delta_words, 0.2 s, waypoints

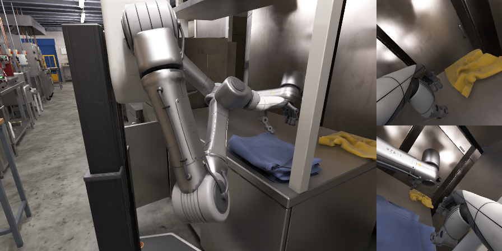R 314 246 697, 46 88 9, 87 -47 17, 48, tips 13 19 134, 25 83 135, 6 83 135, -11 84 131. L 546 296 925, 17 98 12, -83 21 -52, 45, tips 14 -21 134, 25 -82 135, 6 -82 135, -11 -82 131. Base. Camera 1280, -1 32 95, 100 2 0

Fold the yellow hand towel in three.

R right 1 away 1 tipaway 0 close 1t499500500i500500500r500499500 L right 30 down 22 near 10 tipaway 0 open 1t500500500i500500500m500499500r500500500 B500500500
